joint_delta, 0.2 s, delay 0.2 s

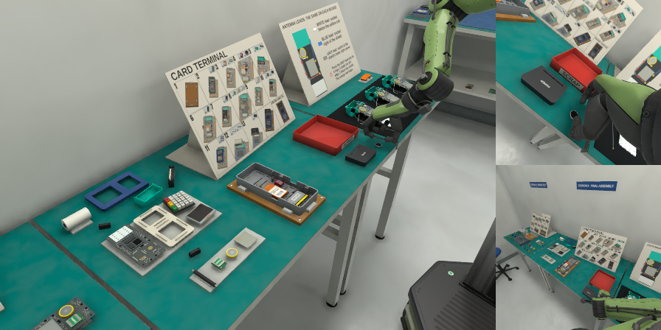R joints -50 58 124 -76 117, 215 -441 841, 0 -1 -100, 33 -95 1, 17, tips 16 25 106, 17 70 107, 6 44 74, -9 40 66. Torso joints 779. Base. Camera 1162 62 1443, -53 -62 -57, -76 65 0

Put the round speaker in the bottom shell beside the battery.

R497502503498503501t500499500i500499501m500500500r500500500 T485 B500500500
